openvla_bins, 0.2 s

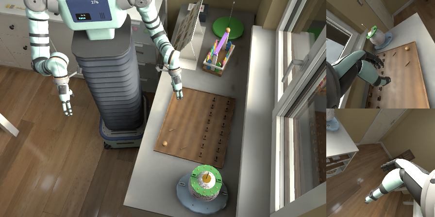R -420 -17 1243, 3 52 85, 4 85 -52, 81, tips 13 -10 103, 18 89 104, 3 90 105. L 69 -76 1415, 3 51 86, -36 -79 49, 37, tips 13 -15 104, 18 -64 105, 3 -65 105. Base. Camera 1405, -3 -52 -85

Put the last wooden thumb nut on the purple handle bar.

128 128 128 128 128 128 255 128 128 128 128 128 128 128 128 128 120 167 129 128 128 128 119 128 128 128 128 128 128 128 128 128 128 128 128
